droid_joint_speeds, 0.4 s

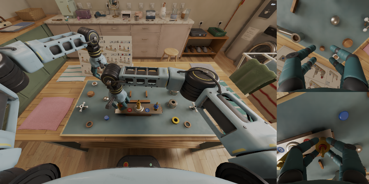R joints 85 -1 -90 83 -94 90 -168, 399 101 80, -1 0 -100, 30 95 0, 16, tips 18 -17 130, 19 16 130, -19 16 130, -19 -17 130. L joints 105 33 -107 69 -75 86 155, 580 220 147, 0 0 -100, -53 85 0, 34, tips 19 25 131, 19 -25 131, -19 -25 131, -19 25 131. Torso joints 700. Base. Head 0 51. Camera 130 1 534, 63 0 -78, 0 -100 0

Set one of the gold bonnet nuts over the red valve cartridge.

[-0.04, 0.01, 0.02, 0.00, -0.03, 0.01, 1.57, 0.99, 0.002, 0.005, -0.003, 0.000, -0.007, -0.003, 0.000, -0.004, -0.003, 0.000, 0.006, -0.003, 0.00, 0.00, 0.00, 0.00, 0.00, 0.00, 0.00, 0.70, 0.000, 0.000, 0.000, 0.000, 0.000, 0.000, 0.000, 0.000, 0.000, 0.000, 0.000, 0.000, 0.000, 0.000, 0.000, 0.000, 0.00, 0.00]
